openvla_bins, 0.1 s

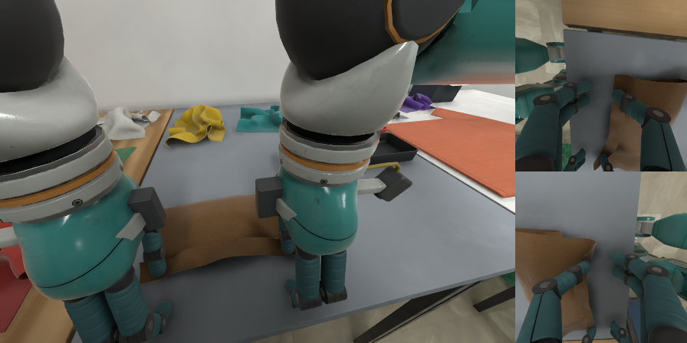R 45 109 222, 0 79 61, 19 59 -78, 30, tips 0 -24 146, 12 23 147, -12 23 146. L -114 126 200, 0 80 60, -24 -59 78, 30, tips 0 24 145, 12 -23 147, -12 -23 147. Base. Head -12 38. Camera 248, 0 -79 -61

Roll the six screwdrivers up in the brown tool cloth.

129 125 126 128 128 128 62 128 128 128 128 128 128 128 128 128 127 125 126 128 128 128 61 128 128 128 128 128 128 128 128 128 128 128 128 128 128
